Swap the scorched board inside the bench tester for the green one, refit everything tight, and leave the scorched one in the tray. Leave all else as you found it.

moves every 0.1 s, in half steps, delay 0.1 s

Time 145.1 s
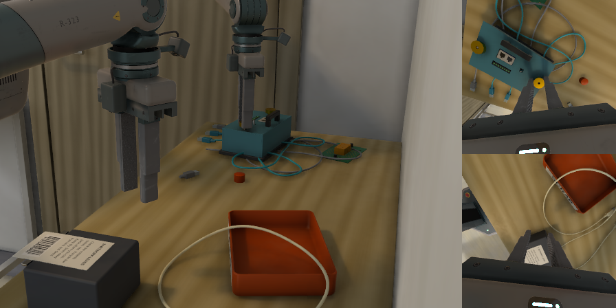C521 R469587438499600500567501425042e408532379 L511600569500600500531500405025e475516644

L498496500500370500500
L498496500500370500500
L498498500500368500500e501492496
L496498499500376500500
L496498499500412498500
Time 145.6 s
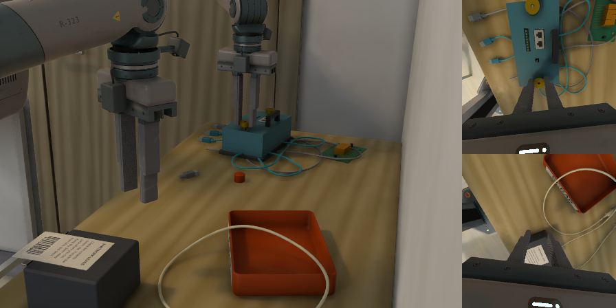C521 R468588438499600500567501425042e408532379 L511600569500600500595500470025e475515644

L498496498500452498500
hold
hold
hold
hold
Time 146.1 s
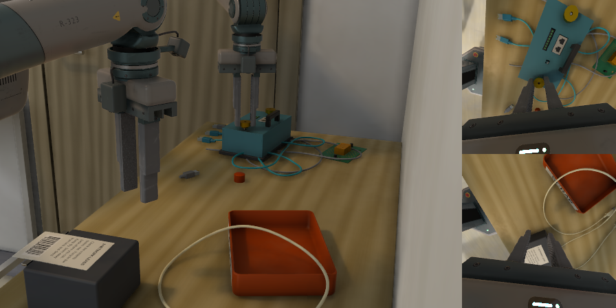C521 R469588438499600500567501425042e408532379 L511600569500600500600500509025e475515644

L498490500
L496480501
L496472501
L496472499
L498480498
hold
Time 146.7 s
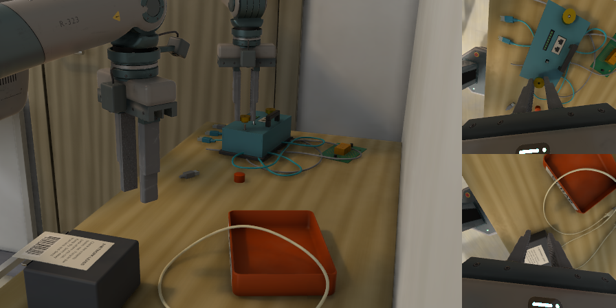C521 R468588438499600500567501425042e408532379 L511596569500600500600500509025e475514645

hold
L498496500
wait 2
L485494494500508500500
L468492486500516500500
L446496477500528500500e503488492
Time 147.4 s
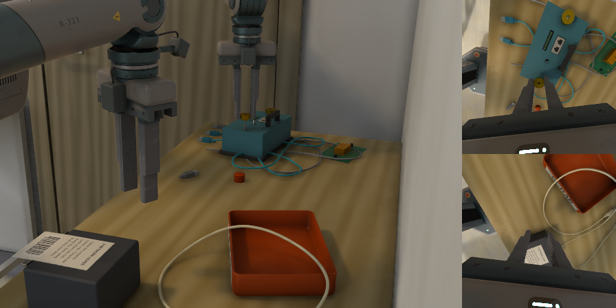C521 R468588438499600500567501425042e408532379 L511596569500600500600500508025e475513645

L431504469500536500500e508492485
L425522466500544502500e512500484
L427538467500546502500e517510480
L429552469500546502500
L432556471498546502500
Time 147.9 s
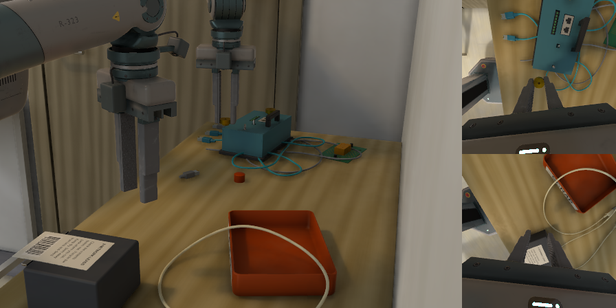C521 R468588438499600500567501425042e408532379 L500597564501600501599500485025e476512643

L434558470498546500500
L436560472498544500500
L446564477500536500500
L459566483500524500500
L477554491500514500500
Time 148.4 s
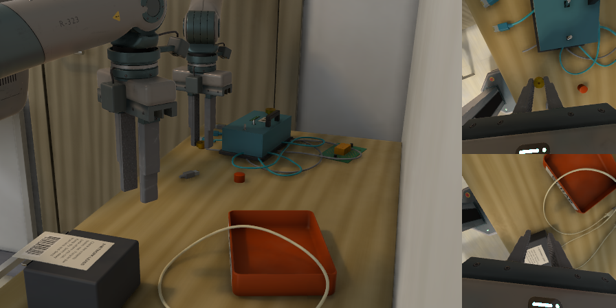C521 R468588438499600500567501425042e408532379 L486610557500600500589500454025e481517637

L489538495e512516484
L496520501
hold
hold
hold
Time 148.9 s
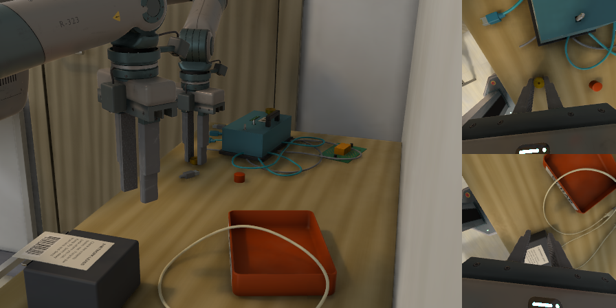C521 R468588438499600500567501425042e408532379 L482619556500600500584500446025e483521635

hold
L498500500500500500517
hold
hold
hold
L498488500
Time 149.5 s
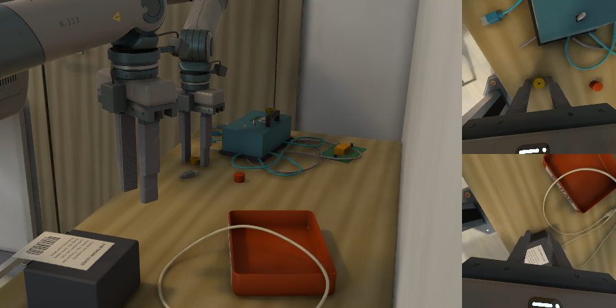C521 R469588437499600500567501425042e408533379 L482619556500600500584500446042e483521635

L498472500
L510448511500506500500
L526424527500514500500
L545406549500526500496
L559400563500536500500
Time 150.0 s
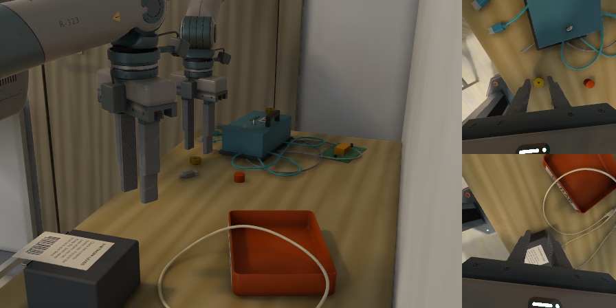C521 R468588437499600500567501425042e408532379 L485610558500600500582500443040e480518638

L571410577500542500500e446480564
L582428586502544500500
L589446593502544500500
L593462597502546500500
L596476600502546500500
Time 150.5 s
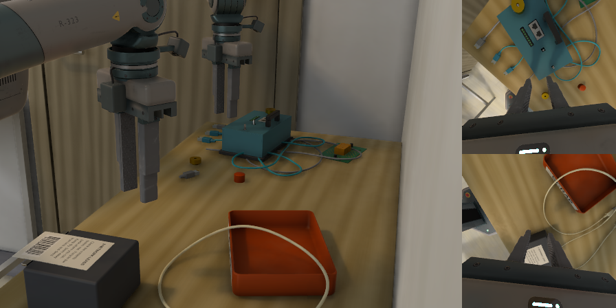C521 R468588438499600500567501425042e408532379 L499595573500600500564500423038e469515652

L596492602502546500500e479514525
L594506603502544498500
L594514601502544498500
L582518588502538498500
L565514568502530498500
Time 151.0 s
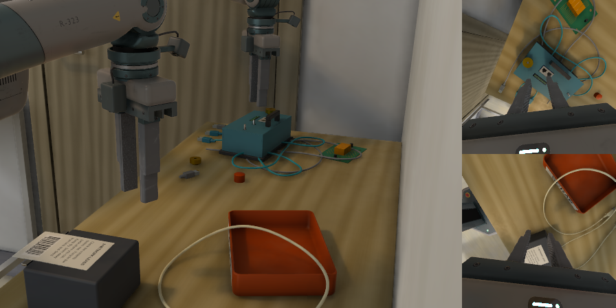C521 R468588438499600500567501425042e408532379 L520594594499600499536500407038e464519658

L542510543502542498500
L521504521502574498500e507500493
L507500507502606498500e507498493
L500498500502624498500e505500495
L498498498500630498500
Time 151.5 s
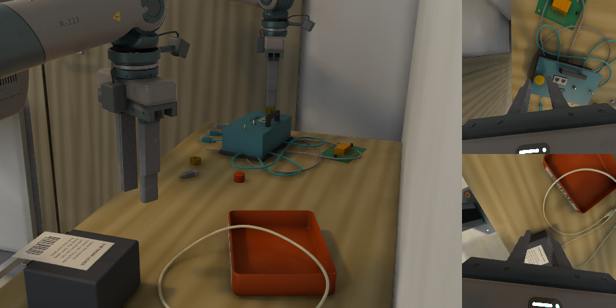C521 R469588438499600500567501425042e408532379 L529596604500600500484500401038e464521658

L498498498500632500500e505502495
L498498498500632500500
L498496498500632500500
L496496499500630500500e505502495
L496498501500630500500
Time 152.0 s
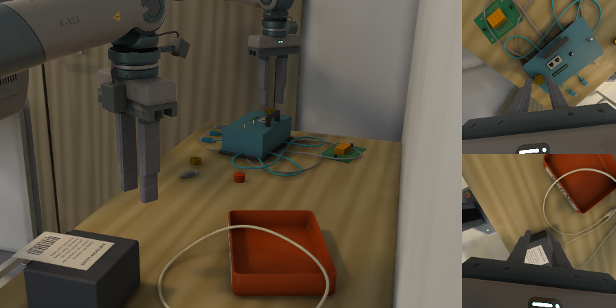C521 R469588438499600500567501425042e408532379 L529596604500600500410500456038e464522659

L496498501500630500500
L498498498500632500500e505502495
L498498498500632498500
L498498498500632498500e502496498
L496496499500632500500
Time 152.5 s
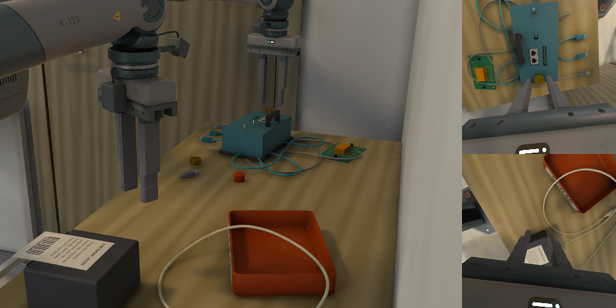C521 R469588438499600500567501425042e408532379 L529596604500600500412500548038e464522659

L498496500500632500500
L498496498500630500500
L498498500500630500500e505502495
L498498498500608500500
L498498498500568500500
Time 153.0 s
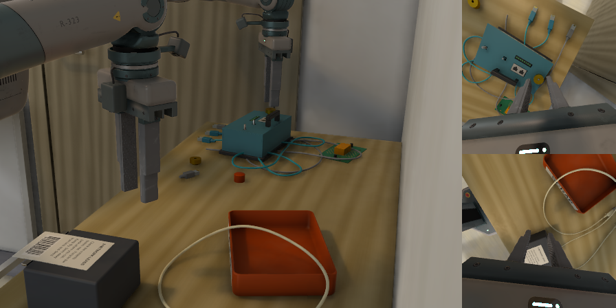C521 R469588438499600500567501425042e408532379 L529596604499600500487500599038e464523659

L498496498
hold
L498496500500502498500
hold
hold
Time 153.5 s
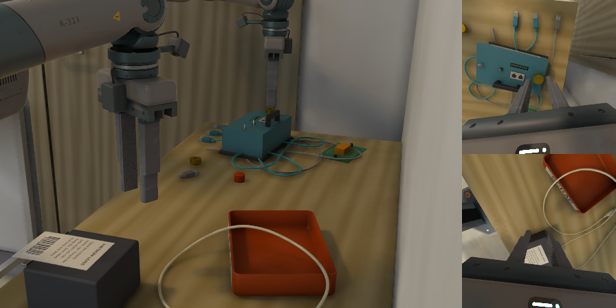C521 R469588438499600500567501425042e408532379 L529596604500600500508500600038e464523659

L496510499
L496522497
L494532499
L496530499
L496520499
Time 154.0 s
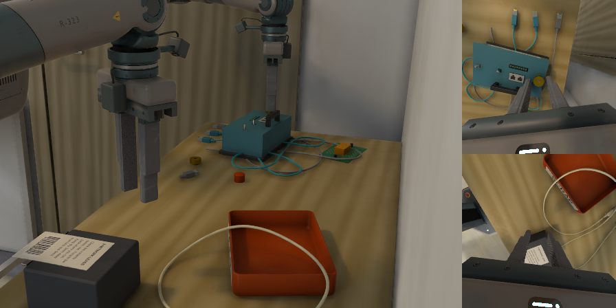C521 R469588438499600500567501425042e408532379 L529599604500600500508500600038e464524659

hold
L496502499
L498498498500500500462
hold
hold
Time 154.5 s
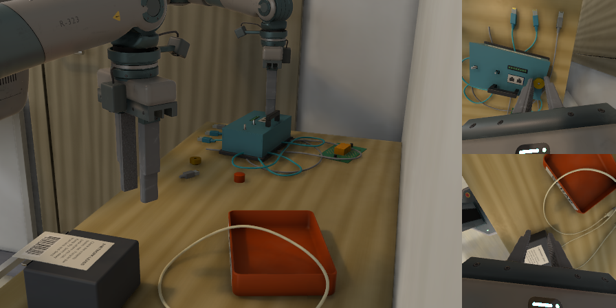C521 R468588438499600500567501425042e408532379 L529602604500600500508500600025e464525659

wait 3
L498498500500484500500
L498500500500468500500
L498500500500456500500e503492496
L498502500500454500500
L498504500500454500500
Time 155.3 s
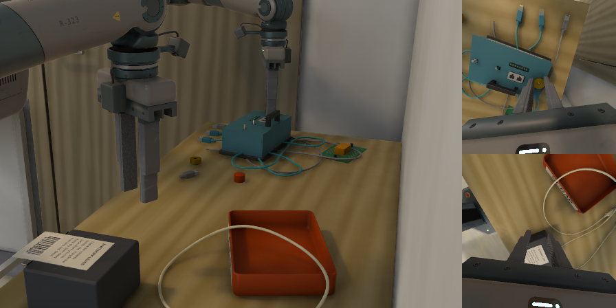C521 R468588438499600500567501425042e408532379 L529602604500600500495500600024e464525659

L498504500500456500500
L498506500500468500500
L498506500500482500500
hold
hold
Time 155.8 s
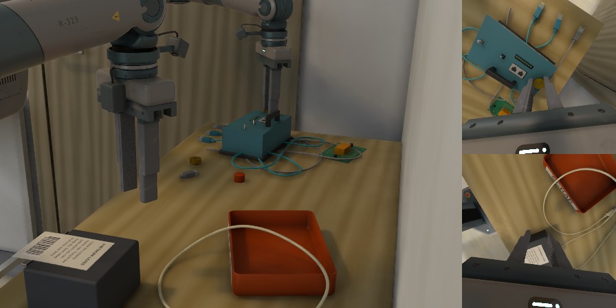C521 R468588437499600500567501425042e408532379 L529602604500600500469500595024e464524659

hold
L498504500500454500500
L498504500500408500500
L498504500500374500500e505500495
L498504500500362500500
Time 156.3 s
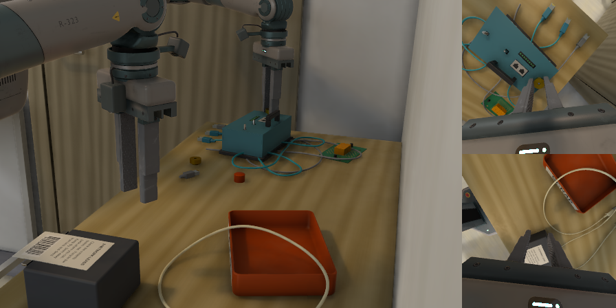C521 R468588438499600500567501425042e408533379 L529602603500600500448500586024e464525659

L498504500500360500500e503492496
L498504500500358500500
L498502500500358500500
L496502501500358500500
L496502501500358500500e502496498
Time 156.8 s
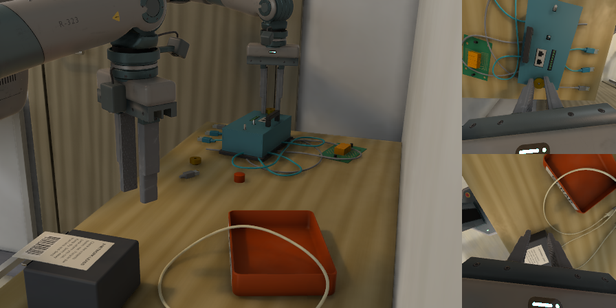C521 R468588438499600500567501425042e408532379 L529602603500600500400500502024e464524658

L496502501500358500500
L496502501500356500500
L496502501500356500500e503494496
L496500501500358500500
L496500501500358500500
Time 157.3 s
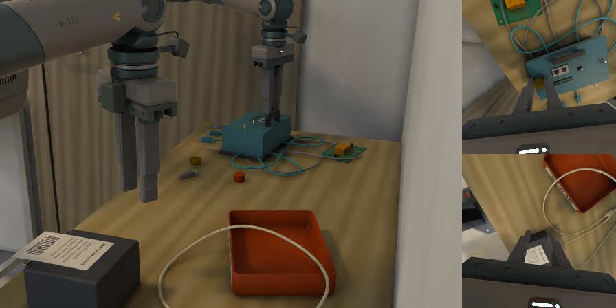C521 R468588438499600500567501425042e408532379 L529602603500600500447500415024e464523658

L496500501500358500500
L496500501500358500500e507496493
L496500499500358500500
L496500499500358500500
L496500499500358500500e503494496
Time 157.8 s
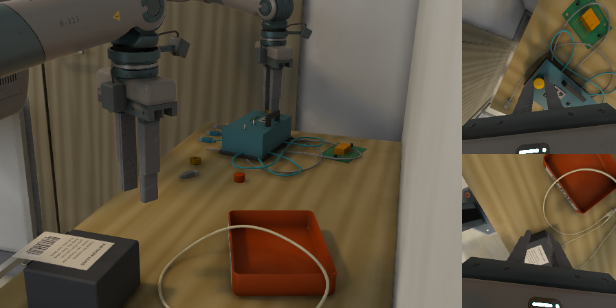C521 R469587438499600500567501425042e408532379 L529602604500600500545500411024e464523658

L496498499500358500500
L496498499500358500500
L496498499500358500500e503494496
L496498499500358500500
L496498499500366500500
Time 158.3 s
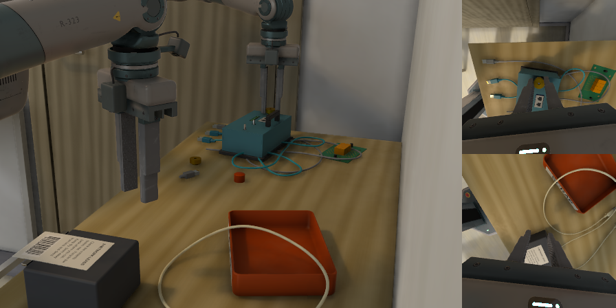C521 R469588438499600500567501425042e408532379 L529602604500600500598500483024e464522658

L498498498500404500500
hold
L498498498500482500500
hold
hold
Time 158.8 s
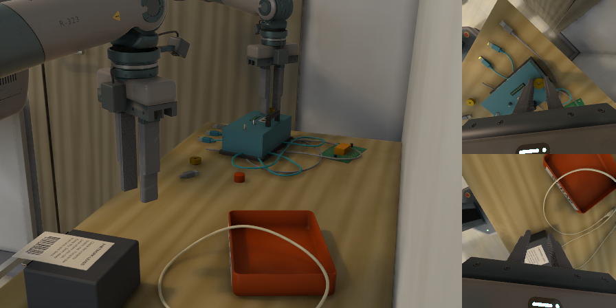C521 R468587438499600500567501425042e408532379 L529602604500600500585500553024e464522658

hold
L498498498500500500510
hold
hold
hold
L496496499500524500500
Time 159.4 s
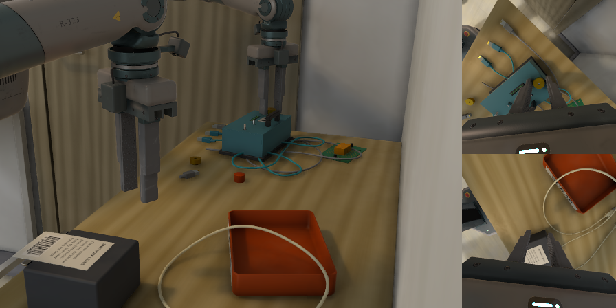C521 R469588438499600500567501425042e408532379 L529602604500600500585500553034e464522658

L496496499500566500500e503494496
L498498500500604500500
L498498500500626500500
L498498500500632500500
L498498498500634500500e505502495
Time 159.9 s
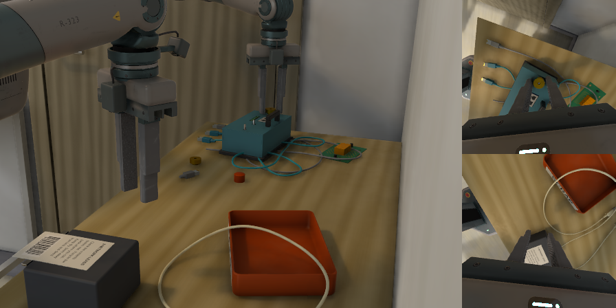C521 R468588438499600500567501425042e408532379 L529602604500600500600500508034e464522658

L498496498500634500500
L496496499500634500500
L496496499500636500500e505502495
L496498501500636500500
L498498500500636500500e507498493
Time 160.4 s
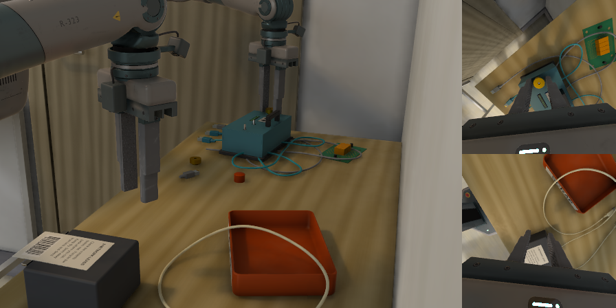C521 R469588438499600500567501425042e408532379 L529602604500600500570500428034e464523658

L498498500500634500500
L498496498500634500500
L498496498500634500500e505502495
L498498498500636500500
L498498498500636498500e505500495
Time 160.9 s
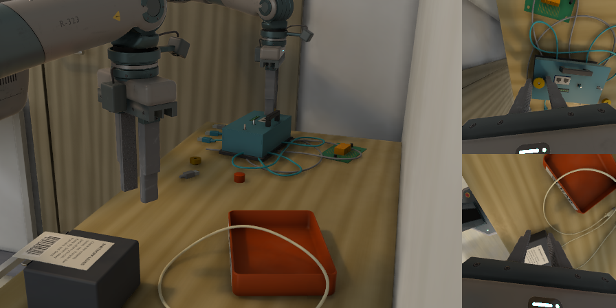C521 R469588438499600500567501425042e408532379 L529602604499600500469500405034e464523658

L498498498500636498500
L496496501500634498500
L496496501500634500500e505502495
L496498501502634500500
L498496498500634500500e507498493
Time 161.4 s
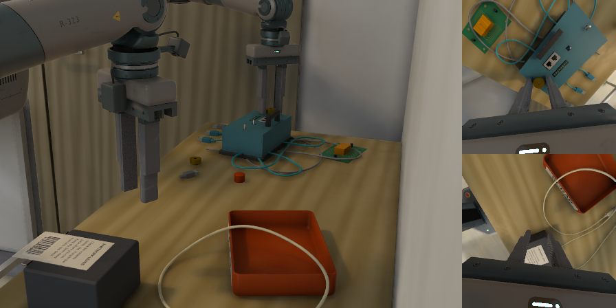C521 R469588438499600500567501425042e408532379 L529602604500600500407500463034e464524659

L498498498500636500500
L498496498500636500500
L498498498500636500500e507498493
L498498498500634500500
L498498498500634500500
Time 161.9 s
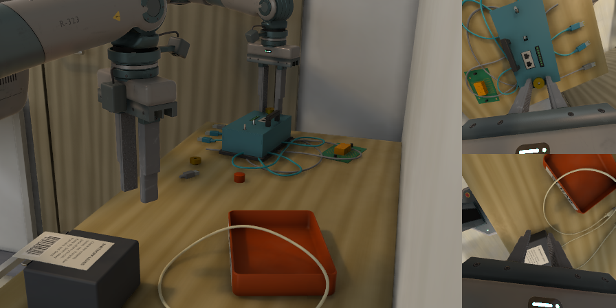C521 R469588438499600500567501425042e408532379 L529602604500600500424500565034e464524659

L498496498500634500500
L498496500500636500500e502498498
L496498501500612500500
L498496498500570500500
hold
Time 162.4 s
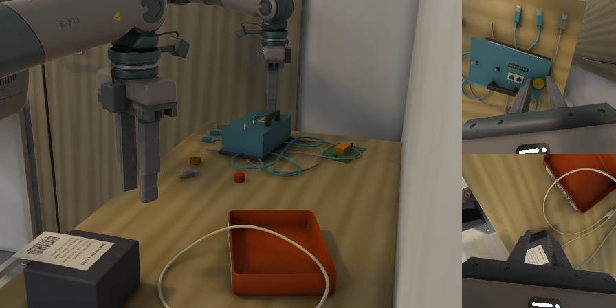C521 R469588438499600500567501425042e408532379 L529602604500600500509500600034e464524659

hold
L498498500500502500495
hold
L496498501500500498495
hold
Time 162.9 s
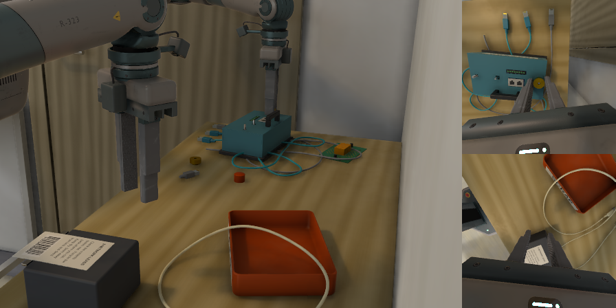C521 R469588438499600500567501425042e408532379 L529602604500600501523500597029e464524658

L496496499500500500495
hold
L496496499500500500495
L498496498500500500504
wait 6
L496494497
hold
hold
L496494497500456500500
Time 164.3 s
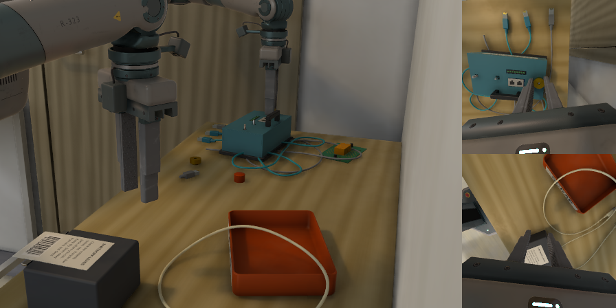C521 R469588438499600500567501425042e408532379 L529602604500600500523500597025e464525659

L496494499500412500500
L496494499500378500500e507496493
L498494498500368500500
L498494498500366500500
L498494498500366500500e503494496
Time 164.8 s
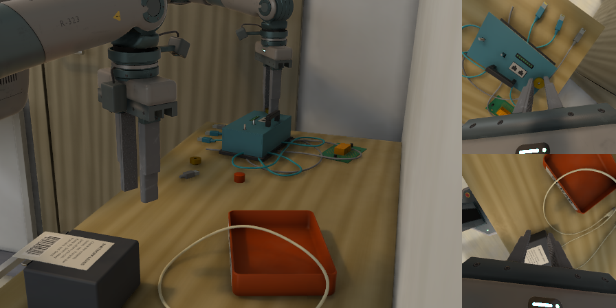C521 R469588438499600500567501425042e408532379 L529602604500600500466500594025e464524659

L498494498500364498500
L498494498500364498500
L498494498500364500500e503494496
L498494498500366500500
L498494498500366500500
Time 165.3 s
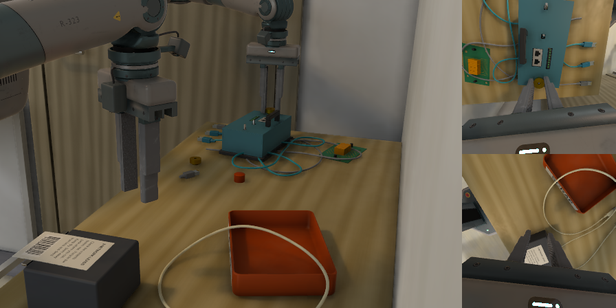C521 R469588438499600500567501425042e408532379 L529602604500600500401500514025e464524659

L498494498500366500500e503492496
L498492498500364500500
L498492498502364500500
L498492498502366500500
L496492499502366500500e503494496
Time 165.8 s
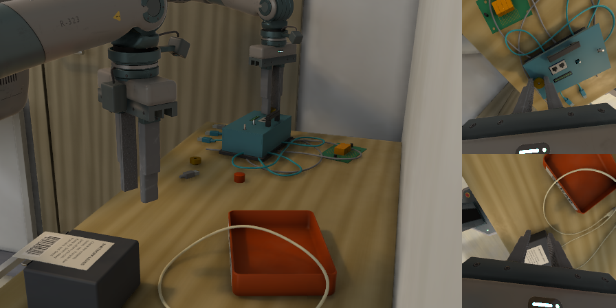C521 R469588438499600500567501425042e408532379 L529602604500600500426500432025e464523658

L496492499500366498500e503492496
L496492499500364498500e503492496
L496492499500364500500e507496493
L496492499500364500500e503494496
L498492498500366500500
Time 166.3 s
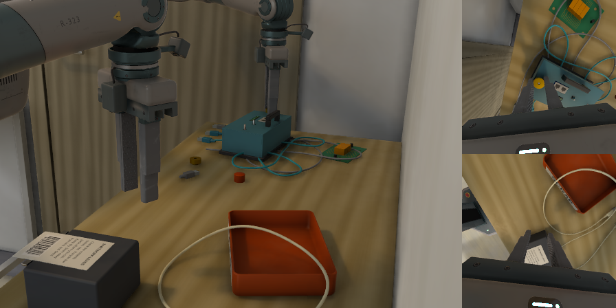C521 R469588438499600500567501425042e408532379 L529602604500600500515500401025e464522658

L498492498500366500500
L498492498500366500500
L498492498500364500500e505490493
L496492499500364500500
L496492499500364500500
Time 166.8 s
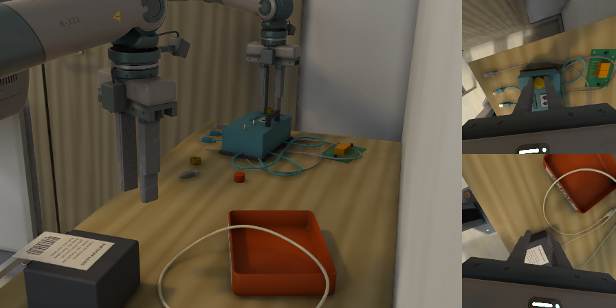C521 R469588438499600500567501425042e408532379 L529602604500600500594500467025e464522658

L496490499500366500500
L496490499500372500500e509494491
L496490499500408500500
hold
hold
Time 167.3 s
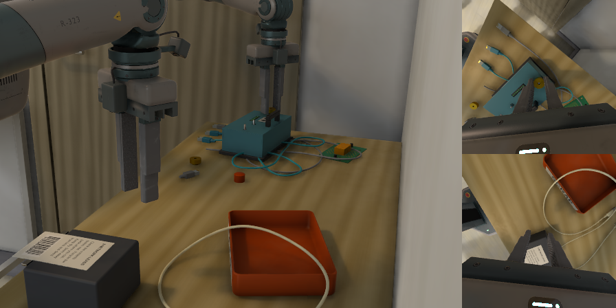C521 R469588438499600500567501425042e408532379 L529602604500600500587500550025e464521658

hold
hold
hold
L498490498500500500510
hold
L496492499
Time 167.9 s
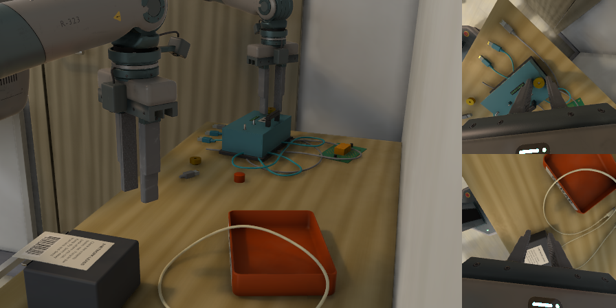C521 R469588438499600500567501425042e408532379 L529601603500600500585500553035e464521658

hold
L498502500500524500500
L498500500500564500500
L498498498502604500500
L496498499502626500500e507500493
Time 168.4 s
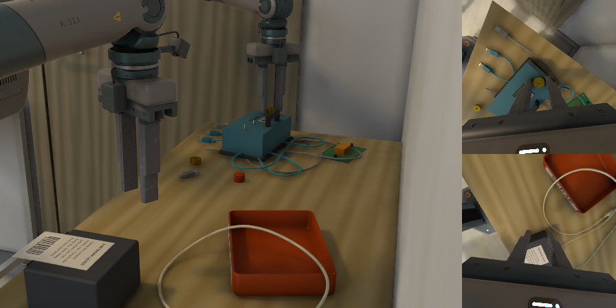C521 R469588438499600500567501425042e408532379 L529601603500600500594500534035e464521658

L496498499500632500500
L498498500500634500500
L498498500500634500500e505500495
L498498500500636500500
L498496498500636500500
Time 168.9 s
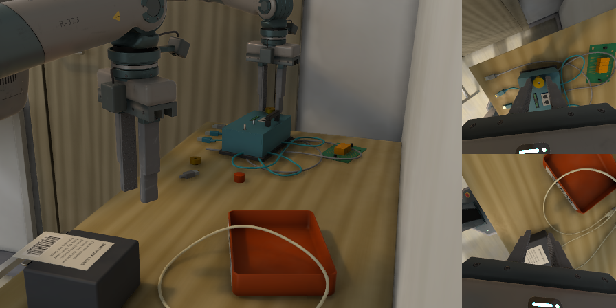C521 R469587438499600500567501425042e408532379 L529601604500600500582500443035e464522658

L496496499500636500500
L496498499502634500500e505502495
L496498501502634500500
L498498498502634500500
L498498498500636500500e507498493
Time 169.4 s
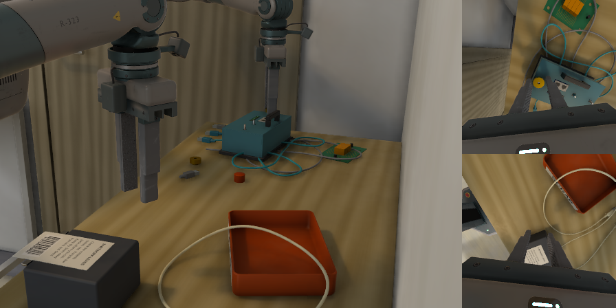C521 R469588438499600500567501425042e408532379 L529601603500600500508500400035e464523659

L498498498500636500500
L498496498500634500500
L498496500500634500500
L498498500500634500500e505502495
L498498500500636500500
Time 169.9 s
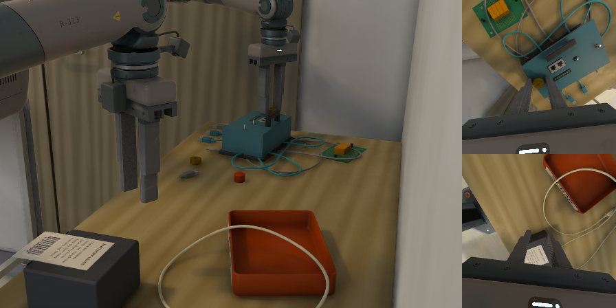C521 R468588438499600500567501425042e408532379 L529601603500600500416500446035e464523659

L498498498500636500500
L498498498500636500500e507500493
L498498498500634500500
L498496498500634500500
L496496499500634500500e502498498
